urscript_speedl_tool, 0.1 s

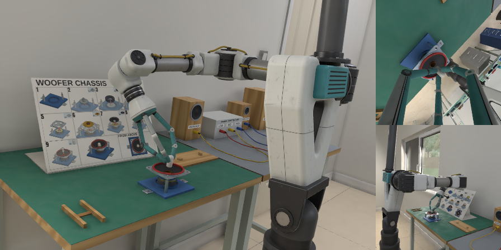R -18 346 989, 56 78 -28, 70 -63 -34, 12, tips 0 -9 199, 12 7 199, -12 7 199. Base. Camera 435, 3 23 97, 99 -12 0

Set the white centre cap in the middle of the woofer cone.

speedl(in_tool([0.001, -0.012, 0.012, 0.06, 0.00, 0.00]), a=5)
rq_move(255)
set_thumb([0.000, 0.000, 0.000])
set_index([0.000, 0.000, 0.000])
set_middle([0.000, 0.000, 0.000])
set_base([0.000, 0.000, 0.00])
